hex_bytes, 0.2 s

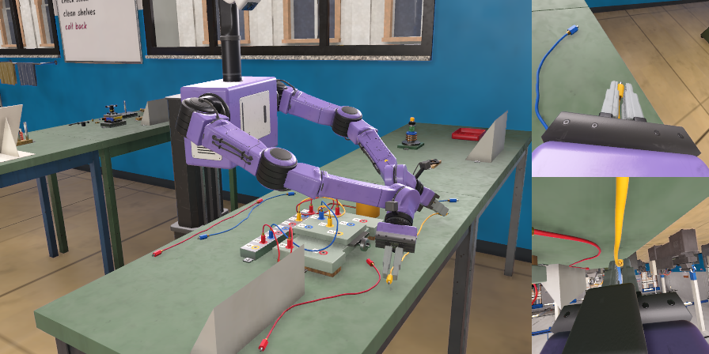R 276 565 1068, -30 60 -75, 94 5 -34, 12. L 530 565 1468, 76 60 25, 34 -4 -94, 12. Base. Camera 605, -1 29 96, 100 3 0

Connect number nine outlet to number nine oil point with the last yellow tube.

7616E973F7CD96C726FFA7DD86168E82F660741FFA800800800
